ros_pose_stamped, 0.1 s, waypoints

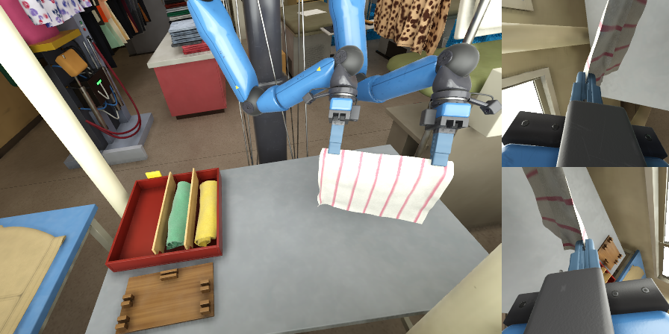R 470 43 299, 55 -32 -77, 67 -39 64, 2. L 582 242 298, 55 -32 -77, -67 38 -64, 3. Base. Camera 931 -216 708, -75 6 -66, 18 98 -12
right_pose: {position: {x: 0.4695, y: 0.0433, z: 0.2985}, orientation: {x: 0.816, y: 0.469, z: 0.169, w: 0.294}}
right_gripper: {position: 0.0022}
left_pose: {position: {x: 0.5820, y: 0.2421, z: 0.2980}, orientation: {x: -0.472, y: 0.813, z: -0.296, w: 0.169}}
left_gripper: {position: 0.0026}
base: {forward: 0.0000, left: 0.0000, turn_left: 0.000}

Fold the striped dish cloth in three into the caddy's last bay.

right_pose: {position: {x: 0.4688, y: 0.0417, z: 0.2981}, orientation: {x: 0.815, y: 0.469, z: 0.170, w: 0.294}}
right_gripper: {position: 0.0000}
left_pose: {position: {x: 0.5813, y: 0.2409, z: 0.2985}, orientation: {x: -0.472, y: 0.813, z: -0.296, w: 0.170}}
left_gripper: {position: 0.0064}
base: {forward: -0.0003, left: 0.0000, turn_left: 0.000}
